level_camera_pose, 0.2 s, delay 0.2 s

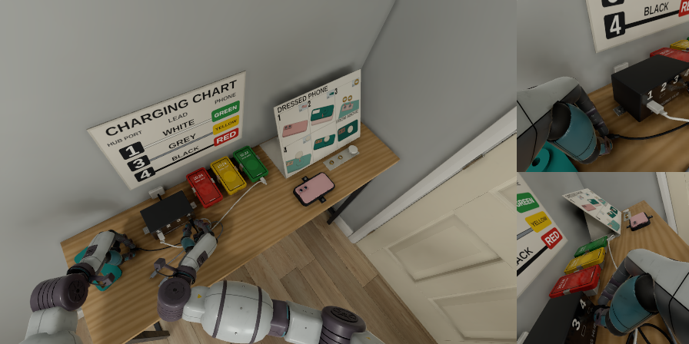R -140 879 297, -40 51 76, 89 3 45, 0, tips 22 46 153, 24 73 155, 9 56 78. L -334 905 222, 35 92 17, 31 6 -95, 0, tips 22 -45 153, 24 -69 155, 9 -56 78. Base. Camera 926, 8 86 51, 100 -9 0
R465720324460551576589503545000t500500500i500500500m500500500 L417726306535592517531506405000t500500500i500500500m500500500 B500500500

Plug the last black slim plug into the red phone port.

R464720326459551575589504546000t502514495i502485495 L417727306t500491497i501509497
